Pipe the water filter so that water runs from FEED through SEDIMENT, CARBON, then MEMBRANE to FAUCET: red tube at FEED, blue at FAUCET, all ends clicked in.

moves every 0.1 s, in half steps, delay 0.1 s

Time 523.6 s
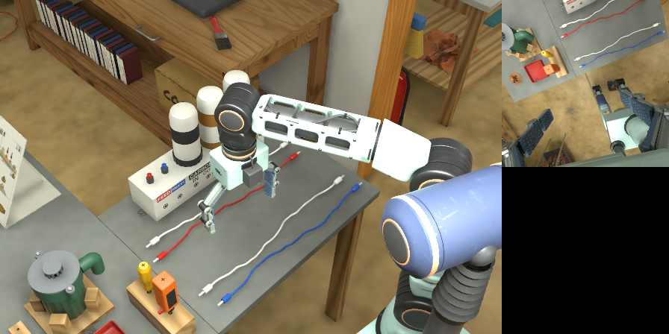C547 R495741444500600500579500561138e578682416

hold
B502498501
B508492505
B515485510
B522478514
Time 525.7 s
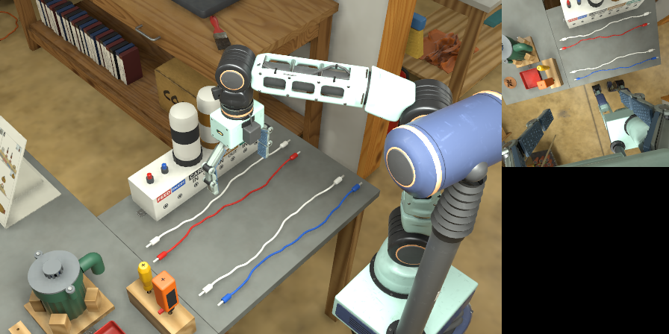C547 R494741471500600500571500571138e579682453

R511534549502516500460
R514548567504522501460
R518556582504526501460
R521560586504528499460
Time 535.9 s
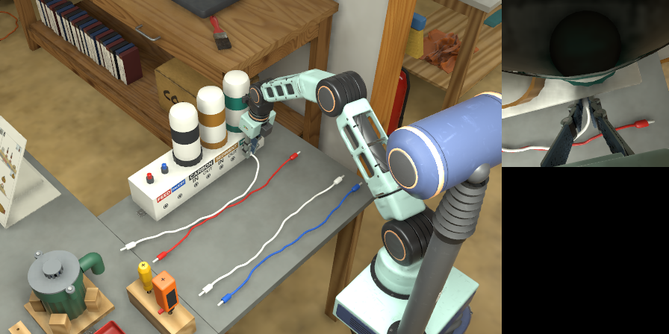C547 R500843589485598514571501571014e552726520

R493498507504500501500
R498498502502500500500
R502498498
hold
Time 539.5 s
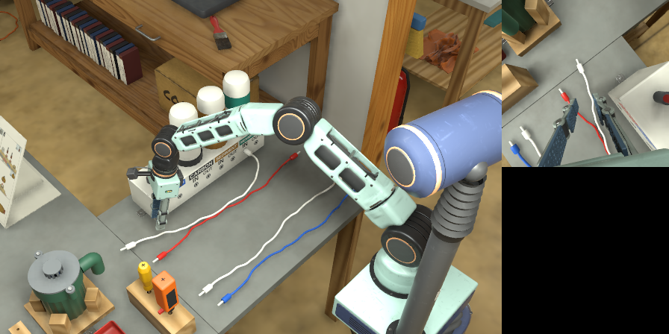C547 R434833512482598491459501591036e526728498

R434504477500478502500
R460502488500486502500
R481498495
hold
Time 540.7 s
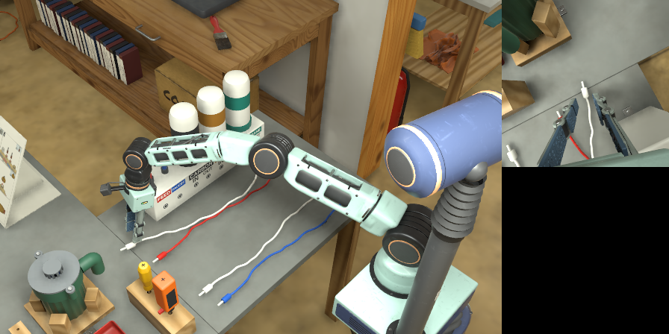C547 R418842508483598489447500585036e513750493

R494548499
R498530500
R498516500
hold
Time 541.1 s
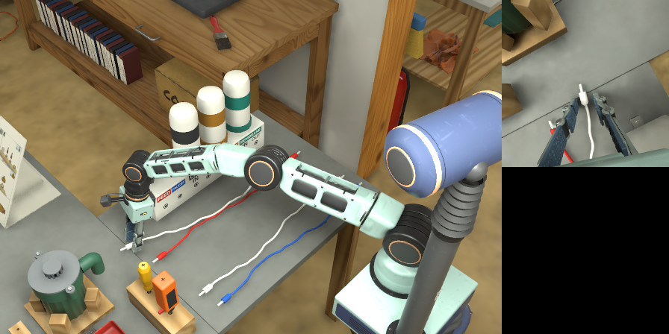C547 R417851508482598489447500585036e510759492

hold
R500504500500500500490
R500504500500500500490
R500504500502500500490
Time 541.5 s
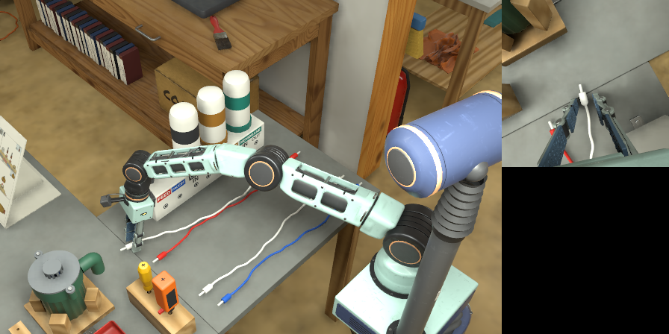C547 R416851508482598489447500585032e510759492

R500504500502500500472
hold
hold
hold
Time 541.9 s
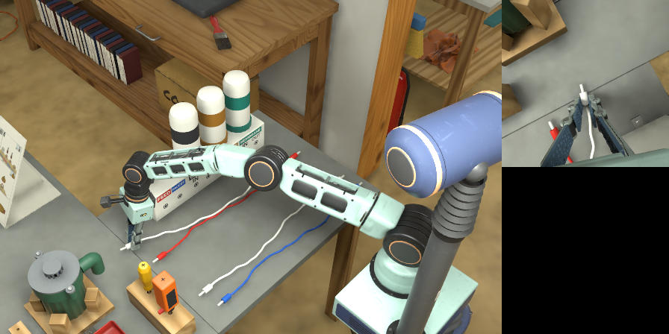C547 R417851507482598489447500585015e510759492

hold
R498494502500502500500
R500480502500506500500
R506462501500512500500
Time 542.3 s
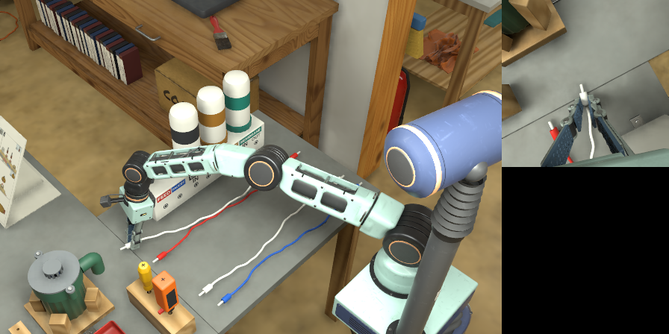C547 R416851508482598489448500585014e510759492

R523450503500520500500
R544450508500528500500
R571458514498532500500
R589468517498534500500
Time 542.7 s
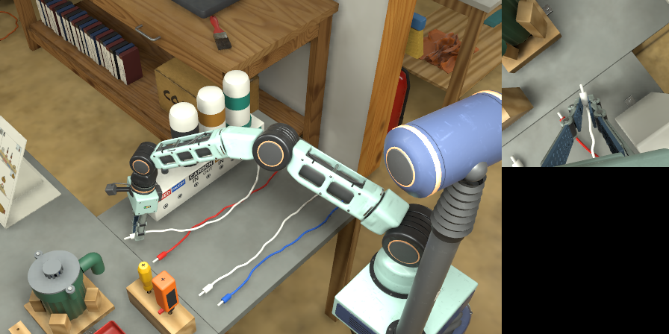C547 R423841509480598493463499593014e515743493

R598474518498536498500
R601478515497536496500
R602480517499536496500
R600482522500538498500
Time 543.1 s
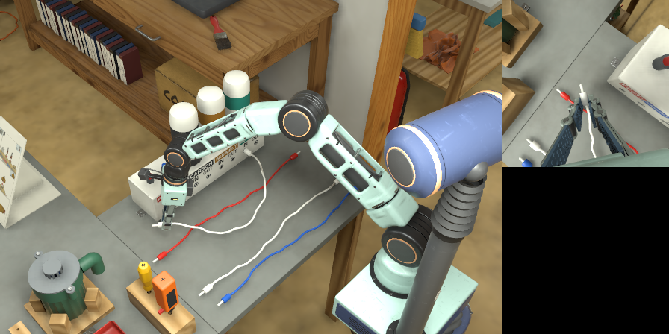C547 R445835513478598498490500600014e529721495

R597484530500538498500
R590492545499538496500
R578502561498536498500
R570510575498536498500
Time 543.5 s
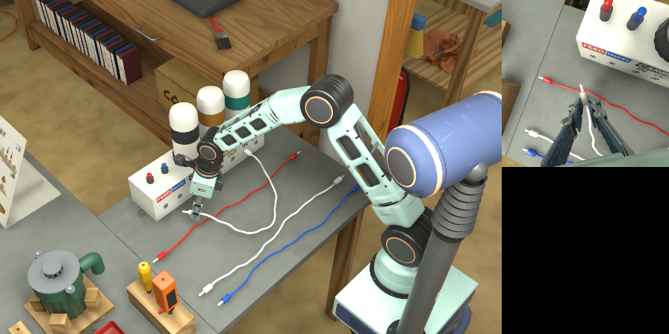C547 R465832521479598505519500598014e540707491

R566514581500538498500
R561516582502538498500
R554516581502536500500
R539518571500532500500
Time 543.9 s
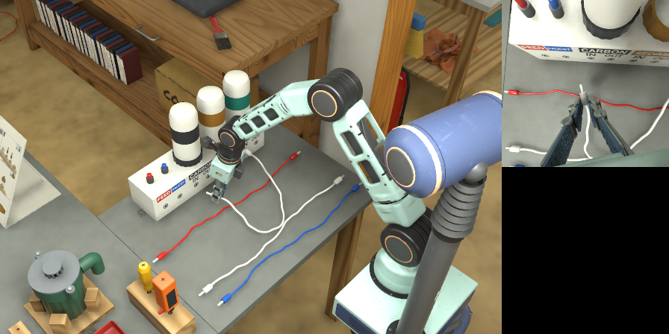C547 R479835539482598510547500588014e545706495

R519522562500530500500
R497524549502528500500
R479524537502524500500
R475520526502518500500
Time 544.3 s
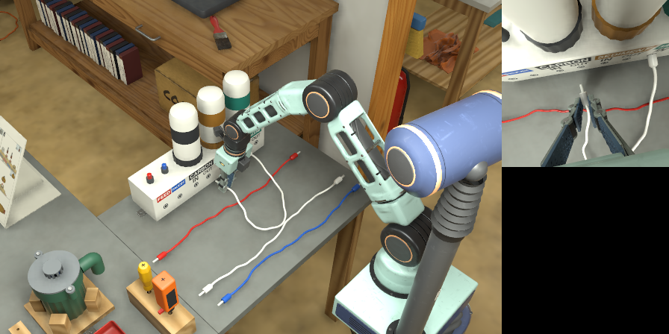C547 R482840551484598513565500576014e543711499

R480514517500510500500
R489506510500506500500
hold
hold
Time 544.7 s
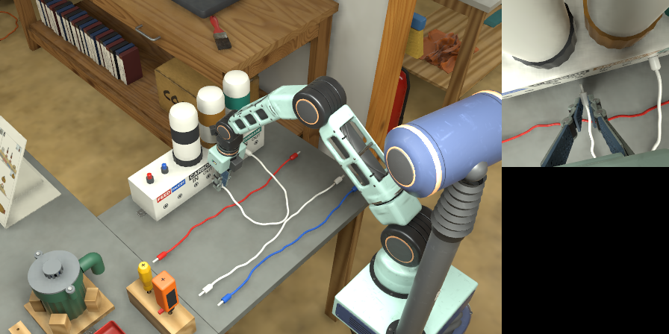C547 R478843555486598515571500570014e538716500

hold
R493500507
R486500512
R484502514
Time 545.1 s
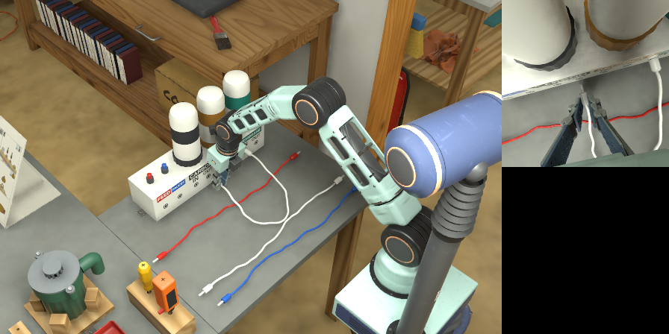C547 R477843556486598515571500571014e537717500

R488502514
R486500514
R484498514500500502500
R481500519502500502500
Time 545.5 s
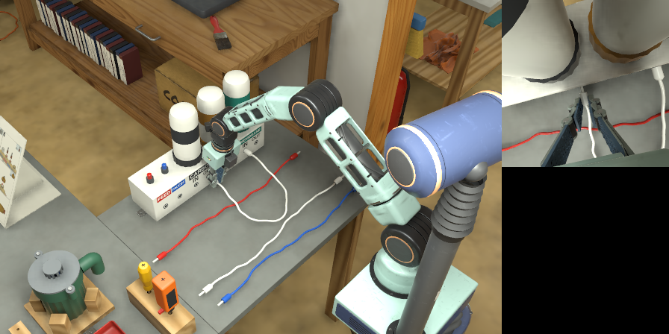C547 R475843558486598514571500571014e536720502

R474498526505500503500
R474498526505500505500
R468496531507498509500
R472498526
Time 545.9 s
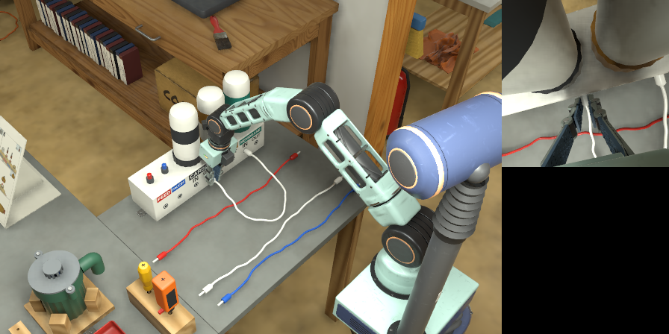C547 R472843561486598514571500571014e534723503

R473496524
hold
hold
R482496515505500505500
R491498507503500504500
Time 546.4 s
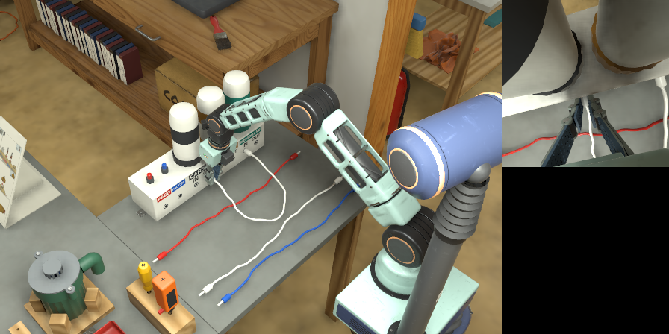C547 R472843561486598514571500571014e534723504

R496498501
R500498498502500502500
R502496498
hold
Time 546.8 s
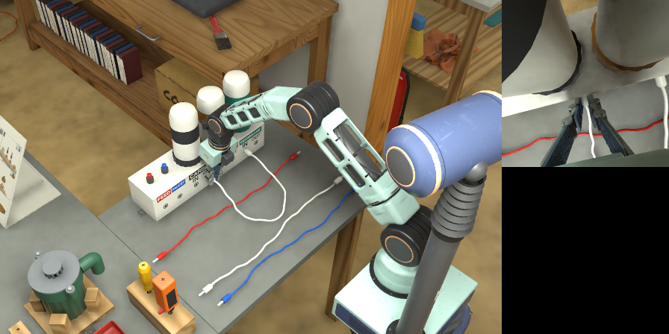C547 R472843561486598514571500571014e535722504

hold
R502496498500500502522
hold
hold
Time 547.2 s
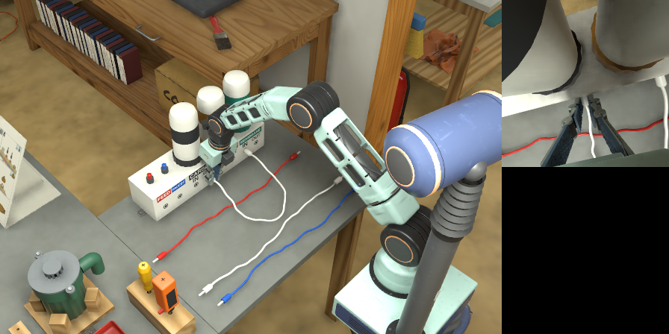C547 R472843561485598514571500571017e535722503

R500502498
hold
hold
R504494497500498500500
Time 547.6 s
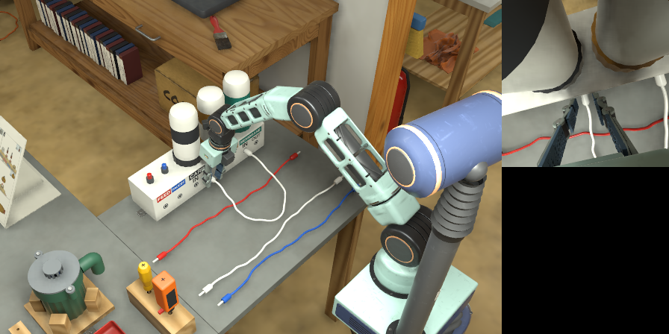C547 R472843560485598515571500571036e535722503

R507482493500492500500
R510464486500484500500
R511448476500476500500
R505452465500470498500
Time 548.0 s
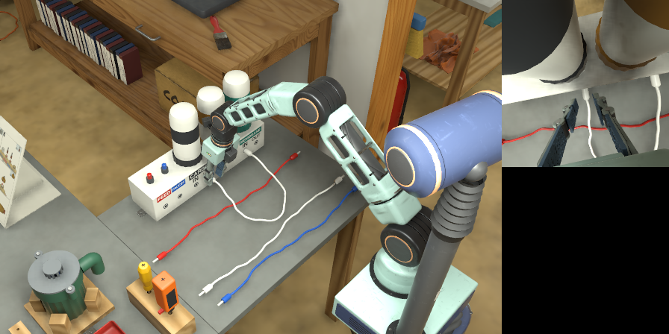C547 R474837558483598513564500577036e538718503

R493466454500466498500
R485482450500466500500
R478490447500466500500
R475492443500464500500
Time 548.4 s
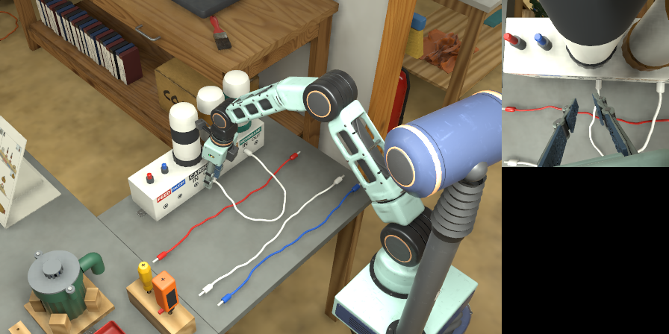C547 R472830548481598509543500590036e543711500

R473494441500464500500
R473496443500464500500
R472498446500464498500
R468500448500464498500
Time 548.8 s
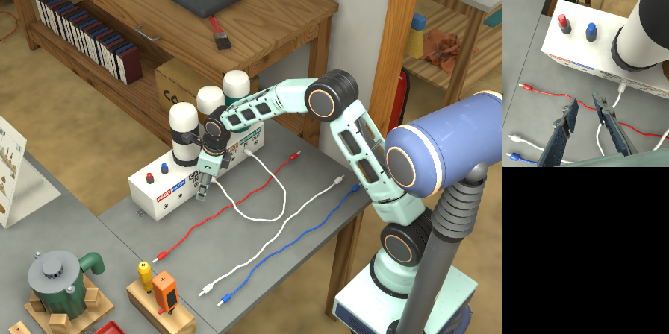C547 R466829536479598504517499599036e543710498

R464504451498466500500
R464506451498466500500
R464508451500464500500
R462508451500464500500
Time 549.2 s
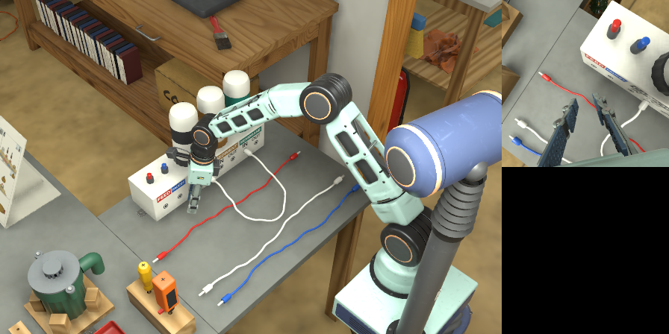C547 R458830524480598498490500599036e541712498

R462508449500464500500
R462508451500464500500
R464510451500466502500
R468514450498466500500
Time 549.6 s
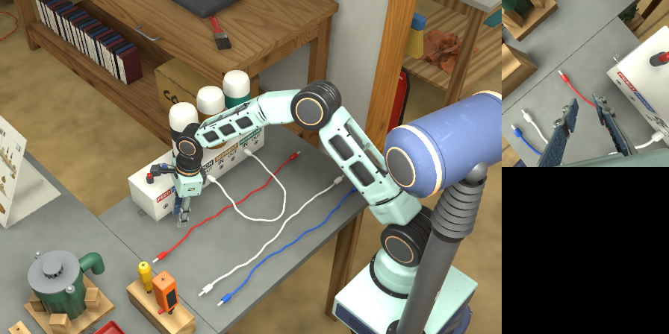C547 R450832514481598493463500593036e536716499

R468516450500466500500
R471518452500466500500
R473518453500468500500
R478514463500474500500
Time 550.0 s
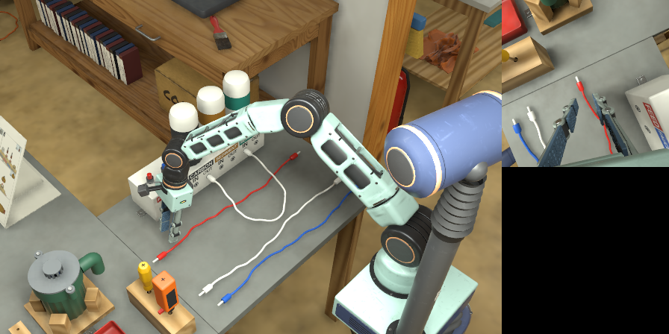C547 R444836503484598488440500580036e530722498

R484510474500482502500
R492504485500490502500
R497502494
hold
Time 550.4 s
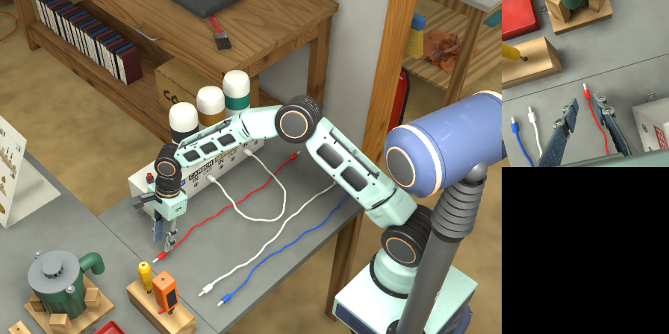C547 R441837498485598486431499572036e527726498

R500500500498500500500
hold
hold
R498514502
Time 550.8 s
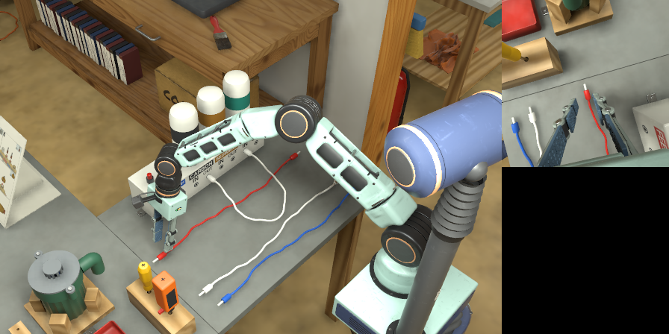C547 R440837498485598485431500572036e527726498

R497528505
R495544505
R495552505500498500500
R497548505
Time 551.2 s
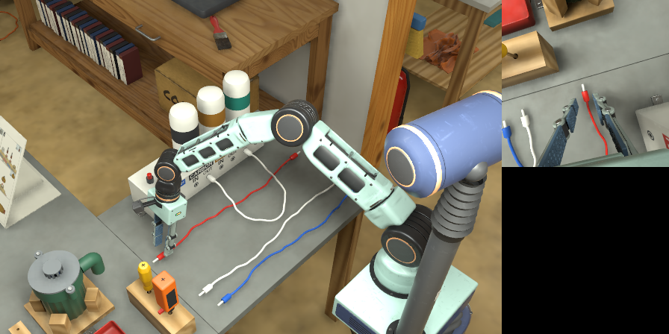C547 R440845498485598485430500572036e525730499

R500536502
R500520500
R500510500
hold
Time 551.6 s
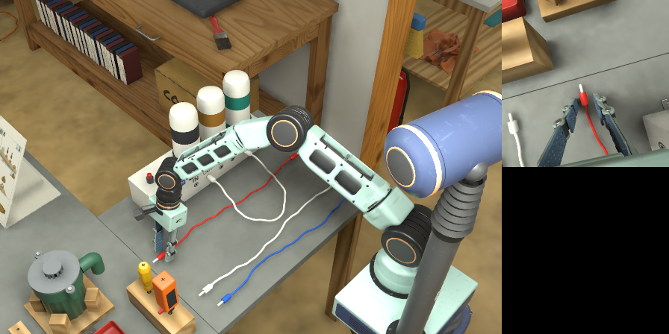C547 R439851499485598485430500571036e523735500

hold
R500504500500500500464
hold
hold
hold
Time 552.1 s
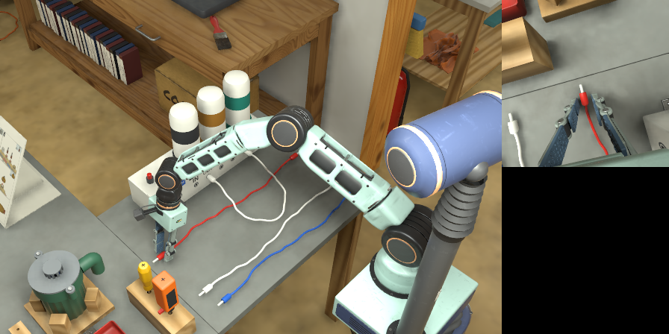C547 R439851499485598485430500571024e523735500

hold
hold
R500498502502504500500
R500490502502508500500
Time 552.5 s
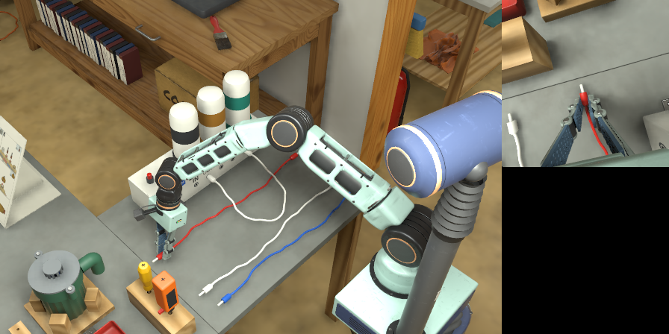C547 R439851499485598485430500571014e523735500

R500478498500514500500
R500466498500522500500
R502462502500528500500
R507460505500534500500
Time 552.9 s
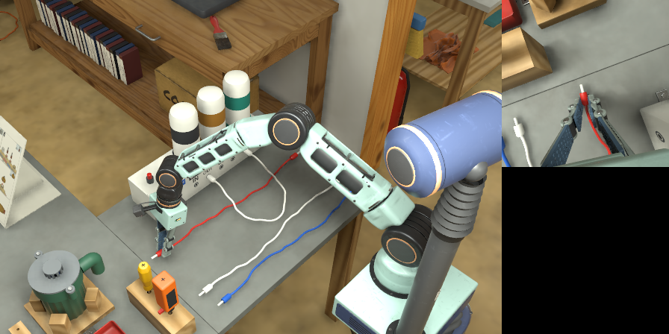C547 R439847499483598488438499579014e524731498

R515460508498536500500
R524464511498536500500
R528468514500534498500
R531470516500534498500
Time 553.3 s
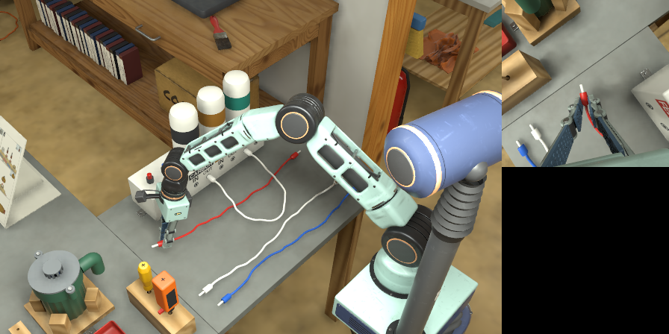C547 R443839500480598492461500592014e528721494

R531472518500536500500
R530478522500536500500
R524490527500536498500
R521502531500536498500
